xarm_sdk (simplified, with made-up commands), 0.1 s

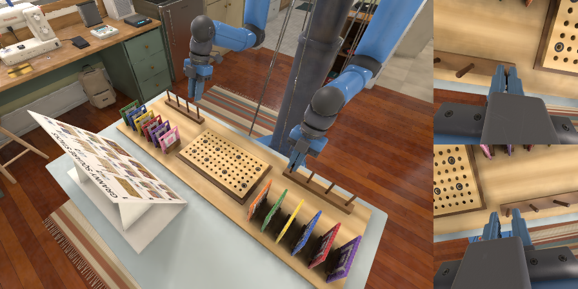R 457 -207 150, 30 0 -96, -1 -100 0, 22. L 451 213 74, 30 0 -95, 0 -100 0, 7. Base. Camera 891 278 634, -48 -43 -77, -64 76 -2
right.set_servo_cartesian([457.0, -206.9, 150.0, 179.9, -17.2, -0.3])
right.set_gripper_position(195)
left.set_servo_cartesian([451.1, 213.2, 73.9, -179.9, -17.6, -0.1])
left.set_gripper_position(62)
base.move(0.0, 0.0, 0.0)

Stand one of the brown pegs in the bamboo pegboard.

right.set_servo_cartesian([456.1, -207.1, 145.9, 179.8, -17.1, -0.2])
left.set_servo_cartesian([451.6, 213.4, 79.8, -179.9, -17.6, -0.1])
left.set_gripper_position(0)
base.move(0.0, -0.1, 0.0)
